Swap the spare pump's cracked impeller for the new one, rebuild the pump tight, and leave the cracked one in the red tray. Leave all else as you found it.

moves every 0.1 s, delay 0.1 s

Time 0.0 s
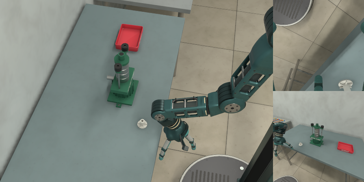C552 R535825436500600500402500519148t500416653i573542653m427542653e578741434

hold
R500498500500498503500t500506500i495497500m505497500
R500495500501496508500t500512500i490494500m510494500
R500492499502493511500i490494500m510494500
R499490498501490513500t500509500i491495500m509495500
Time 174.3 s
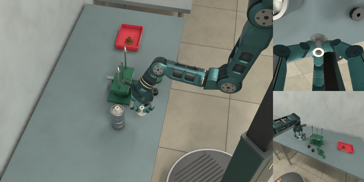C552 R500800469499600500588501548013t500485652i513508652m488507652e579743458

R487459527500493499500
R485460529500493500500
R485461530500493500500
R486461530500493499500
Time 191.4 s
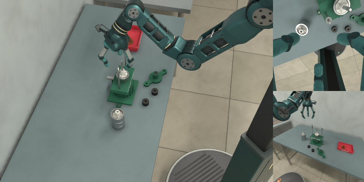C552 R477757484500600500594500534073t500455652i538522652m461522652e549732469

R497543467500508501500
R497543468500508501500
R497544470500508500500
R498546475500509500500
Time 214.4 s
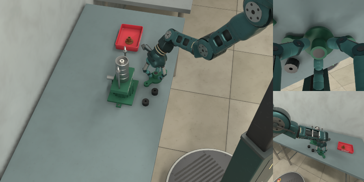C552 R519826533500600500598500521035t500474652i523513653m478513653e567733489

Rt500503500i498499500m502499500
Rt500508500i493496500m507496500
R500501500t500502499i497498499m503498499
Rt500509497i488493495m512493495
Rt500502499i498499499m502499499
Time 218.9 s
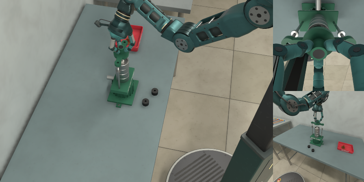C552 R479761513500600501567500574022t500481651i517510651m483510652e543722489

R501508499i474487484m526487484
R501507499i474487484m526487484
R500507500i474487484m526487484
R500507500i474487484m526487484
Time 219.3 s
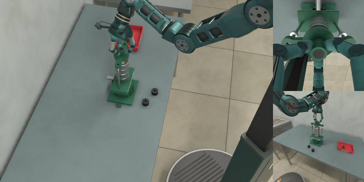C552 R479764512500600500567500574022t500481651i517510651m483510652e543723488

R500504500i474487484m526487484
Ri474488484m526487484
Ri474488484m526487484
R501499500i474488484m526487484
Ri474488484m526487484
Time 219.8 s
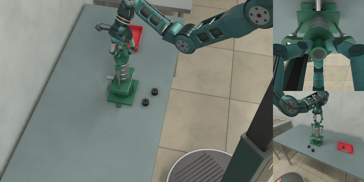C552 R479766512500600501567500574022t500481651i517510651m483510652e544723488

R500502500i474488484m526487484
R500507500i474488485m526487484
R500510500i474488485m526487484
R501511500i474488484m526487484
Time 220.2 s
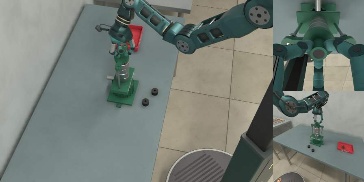C552 R479768513500600500567500574022t500481651i517510651m483510652e544723488

R500508500t500510495i486494493m514493493
R500504500t500501500i499500500m501500500
Rt500499500i501500500m499500500
Rt500499500i501501500m499501500
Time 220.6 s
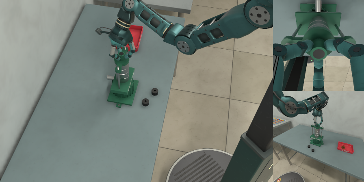C552 R479771513500600501567500574024t500480652i518510652m483510652e544723487

Rt500498500i501501500m499501500
Rt500498500i502501500m498501500
Rt500493500i506503500m494504500
hold
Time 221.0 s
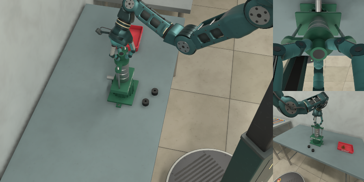C552 R479771513500600501567500574028t500478652i520511652m481511652e544724487

hold
hold
R500500500
hold
hold
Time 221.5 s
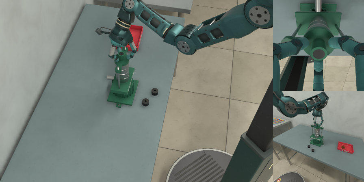C552 R479771513500600501567500574040t500472652i525514652m475514652e544724487

R500491500499502500500t500498500i502501500m498501500
R500480500499504500500
R500465500500506500500
R503457500500507500500
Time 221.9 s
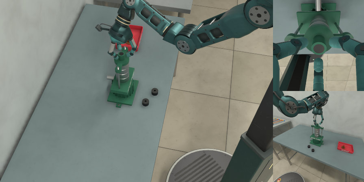C552 R479763513500600500571500571044t500470652i526515652m474515652e544723488

R512469499500510500500
R523491498500513500500
R530518498500512500500
R532537498500510499500
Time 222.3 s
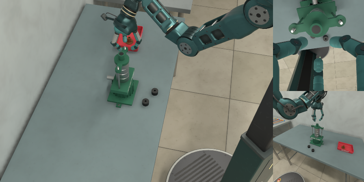C552 R488758512499600500581501558044t500470652i527515652m473515652e550728485

R532545498500509499500
R532546498500508500500
R532546498500508500500
R532546498500509500500
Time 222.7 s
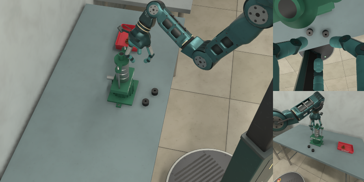C552 R502778511500600500588500547044t500470652i527515652m473515652e565737477

R531547498500509500500
R530547498500508500500
R525549499501508500500
R518552499501509500500
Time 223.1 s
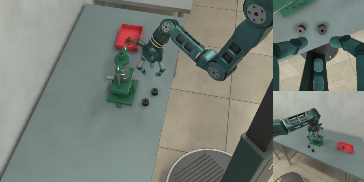C552 R514799511500600500594500535044t500470652i527515652m473515652e576742469

R510553499500509500500
R503551500500508500500
R500539500501506500500
R500525500501504500500
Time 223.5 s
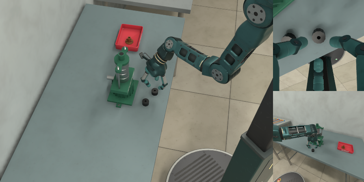C552 R517820510500600500597500524044t500470652i527515652m473515652e577742468

R500511500
R500503500
hold
hold
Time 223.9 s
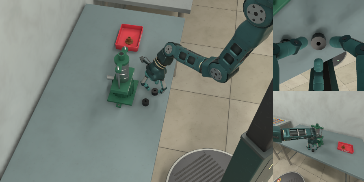C552 R517823510500600500598500522044t500470652i527515652m473515652e576742469

R500503500
R500508500
R500513500
R500515500t500501500i498499500m502499500
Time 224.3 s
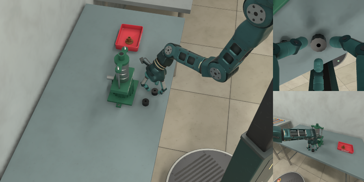C552 R517826510500600500598500522044t500470652i527515652m473515652e575741470

R500513500t500503500i496497499m504498499
R500509500t500512496i485491494m515491494
Rt500501500i498499500m502499500
Rt500509497i489494496m511494496
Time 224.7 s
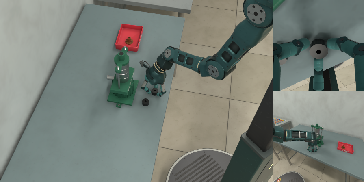C552 R517830510500600500597500522028t500477650i519511650m481511650e574741472

R500500500t500495503i506504503m494503503
Rt500508498i490494496m510494496
Rt500519491i476486485m524486485
R500501500t500531482i463479472m536479472
Rm534480474
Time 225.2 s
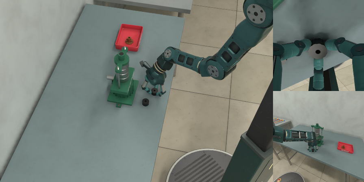C552 R517830510500600500597500522025t500478651i518510650m482510650e574741472

Ri466481474
hold
hold
R500492500500498500500
R499482500500494500500
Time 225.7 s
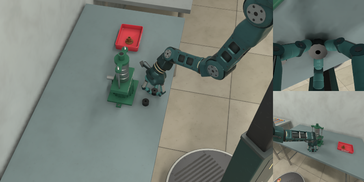C552 R517830510500600500597500523024t500479650i517510650m483510650e574741472

R498468501500488500500
R496458502500484500500
R492453504500482500500
R489452506499481500500
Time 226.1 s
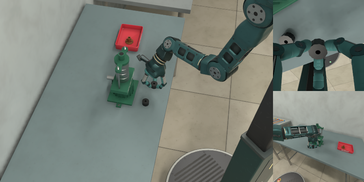C552 R515813511499600501590500544024t500479650i517510650m483510650e575741471

R486453507499481500500
R483455508500481499500
R480457510500481499500
R478457511499481500500
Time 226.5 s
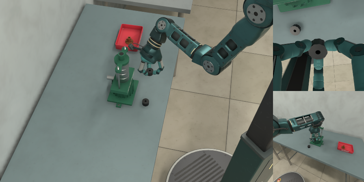C552 R508793515499600501574500568024t500479650i517510650m483510650e567738478

R477459511499481500500
R475461512500481499500
R473464513500481499500
R472467514499482500500
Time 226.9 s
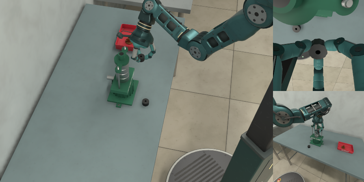C552 R497776520500600500551500586024t500479650i517510650m483510650e553728490

R470472516499482500500
R469478516500482500500
R474487513500486500500
R481494509500491500500
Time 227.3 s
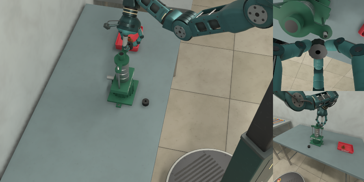C552 R485766526500600500528500596024t500479650i517510650m483510650e539712500

R491498505500496500500
hold
hold
hold
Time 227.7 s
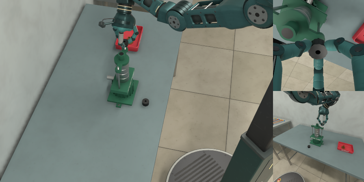C552 R482766527500600500525500597024t500479650i517510650m483510650e536707501

hold
R501505501
R501509501
R501510501
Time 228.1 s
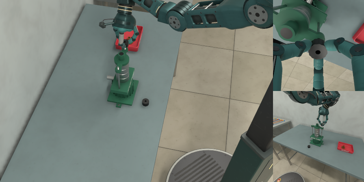C552 R483767528500600499525500597024t500479650i517510650m483510650e536708501

R501509501501500501500
R501508500
R501509500500500500500
hold
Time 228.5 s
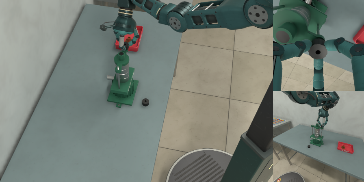C552 R482771528499600500525500597024t500479650i517510650m483510650e537708501

R501503501
hold
hold
R501503500500509499500t500526486i468482477m531482478
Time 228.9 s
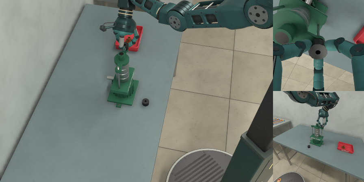C552 R483771528499600500525500597024t500479650i517510650m483510650e537707501

R501503500500520499500t500523488i472483480m528484481
R501503501500531500500t500520490i474485483m525485484
R501503500500540500500t500519491i476486485m524486485
R500503500500545500500t500518492i477487487m522487487
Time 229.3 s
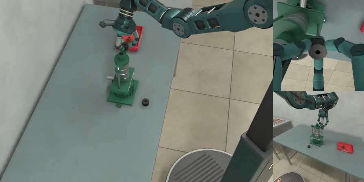C552 R483771527500600500562500578025t500478650i517510650m483510650e543717497

R500503500500545500500t500517492i478487487m521487487
R500503500500545500500i479488488m521488488
R500504500500545500500t500516492m520488488
R499504500500545500500t500516493i480488489m520488489
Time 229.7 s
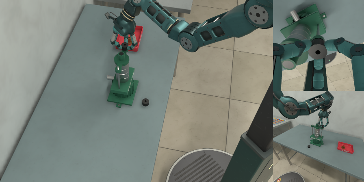C552 R483771527500600500595500531025t500478651i517510650m483510650e548724491

R499503500500544500500t500512495i485491492m515491492
R499503500500536500500t500504499i494497498m505497498
R499504500500523500500t500499500i501500500m499500500
R499503500500499500500t500499500
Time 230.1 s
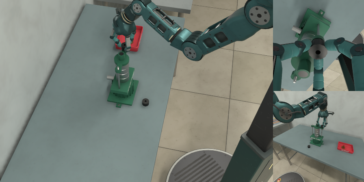C552 R483771527500600500597500475026t500478651i518510650m482511650e551729485

R499503500500474499500t500498500i501501500m499500500
R499502500500457499500t500498500i501501500m499501500
R500501501500448500500t500497500i502501500m497501500
R500499501500445501500t500497500i502501500
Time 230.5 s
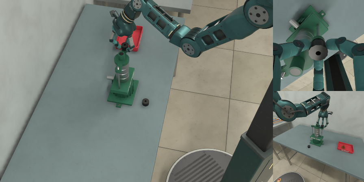C552 R483772527501600500599499517031t500475651i520512651m480512651e550727487

R499498501500444501500t500499500
R499498500500444500500t500498501i503502501m497502501
R499498500500446500500t500500501i501500502m499501502
R499499500499452500500t500505501i495497502m504498502
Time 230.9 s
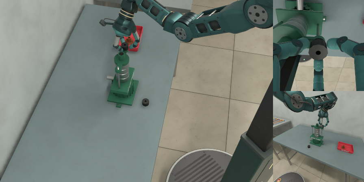C552 R482771527500600501545499589038t500472652i523513652m477513651e540713499

R500499500499464500500i497498501m503498501
R500499500500493500500t500505498i493496497m507496497
R500500500500523500500t500501500i499499500m502499500
R501501500500543500500t500504499i495497498m505497498
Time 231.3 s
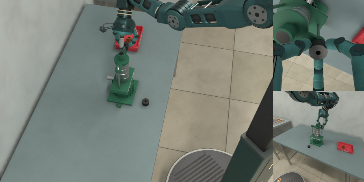C552 R482771527500600500532500595029t500477652i519511652m480512652e538709500

R501500500500553500500t500509497i489493495m512493495
R500501500500555500500t500515494i482489491m518489491
R500501499500556500500t500517493i479488489m520488489
R500501499500556500500t500518492i478487487m522487487
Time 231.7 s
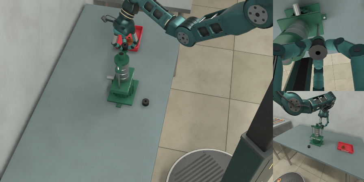C552 R482771527501600500590499543026t500478652i518510652m481511652e547723492

R500501499500554501500t500514494i482490491m518490491
R500501499501548500500t500504498i494496497m506496497
R500501499501536500500t500499500i501500500m499500500
R499501499500507500500t500498500i501501500m499501500
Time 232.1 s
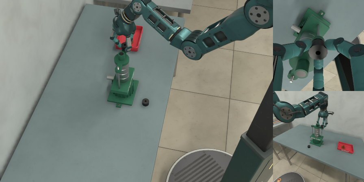C552 R483771527500600501597500475028t500477652i519511652m481511652e551729484

R499501500500477500500t500498500i501501500m498501500
R500501500500457500500t500498500i501501500m498501500
R500500501500448500500t500494500i505503499m495503500
R499499501499445500500t500494500i507504499m495503500
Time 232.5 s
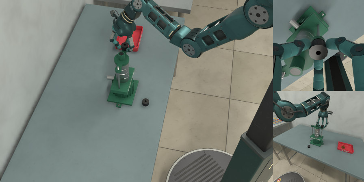C552 R483771527500600501596500527034t500474652i521512652m478513652e549726489

R500499501499444500500i506503500m495503500
R500499500500444500500
R499499500500446500500t500502500i499499500m502499500
R499499500500452500500t500508500i493496500m508495500
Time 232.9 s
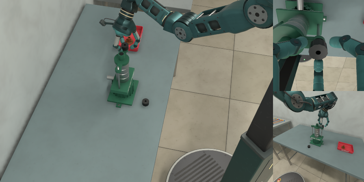C552 R482771527500600501553500585044t500470652i527515652m474515652e543717497

R500499500499464500500t500511500i490494500m510494500
R500500500500493500500t500510500i491495500m505497500
R500500500500523500500t500504499i495497498m506497498
R501500500500543500500t500509495i489494494m514492492
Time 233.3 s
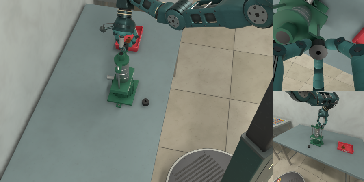C552 R482771527500600500525500597028t500478653i519511653m480512653e536706502

R501500500500553500500t500515491i481489488m522487486
R500500500500556500500m520488488
R500500500500556501500t500517492i480488488m522487487
R500499500501556501500
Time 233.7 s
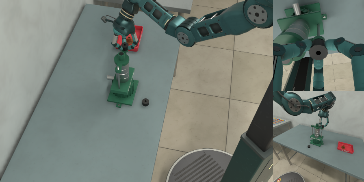C552 R482771527500600500590500543025t500479651i518510651m482510651e547723492

R500499500501554500500t500512494i485491492m517490491
R500499500500548500500t500504499i495497498m506497498
R500499500500536501500t500499500i501500500m499500500
R500499500501507501500t500499500m499501500
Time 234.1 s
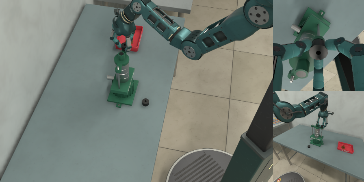C552 R482771527500600500597500475028t500478652i519511652m481511652e551729484

R500500500501477500500t500498499i501501499m499501499
R500500500500457499500t500498499i501501499m498501499
R500500500499448499500t500495500i505503500m495503500
R500500500499445500500t500494501i506503501m494504501
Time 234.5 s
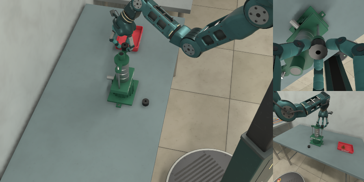C552 R482771527500600501598499517032t500475651i521512651m479512651e550727487

R500500501500445501500m495503501
R499500500500444500500
R499499500500445500500t500502501i499499501m502499501
R499499500499452500500t500508500i493496500m507496500
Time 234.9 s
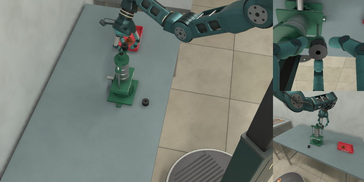C552 R482771527500600501553499585043t500470652i526515652m474515652e543717497

R500500500499464500500t500511500i490494500m510494500
R500500500500493500500t500503499i496498499m504498499
R500500500500523500500t500508497i490494495m511494495
R501500500500543500500t500514493i483490490m519489489
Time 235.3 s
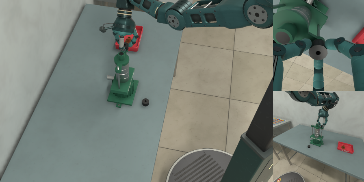C552 R482771527500600500532500595028t500477652i519511652m480512652e538709501

R501500500500553500500t500519491i479488487m523486486
R501500500500555500500i480488488
R500499500500556500500
R500499499501556500500t500517492
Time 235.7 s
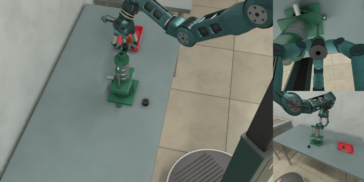C552 R482771527501600500591500543025t500479651i518510651m481511651e547723492

R500499499501554501500t500513494i485491492m517490491
R500499499500548501500t500504499i495497498m506497498
R500499499500539500500t500499500i501500500m499500500
R499499499500522500500t500499500
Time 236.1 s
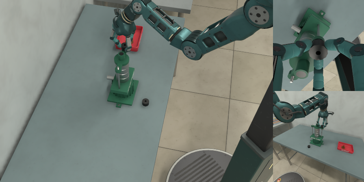C552 R482771527500600500598500479027t500478652i518511651m481511652e551728485

R499500499500508500500t500498499i501501499m499501499
R500500500t500498499i501501499m498501499
Rt500495500i504502500m495503500
Rt500494501i506503501m495503501
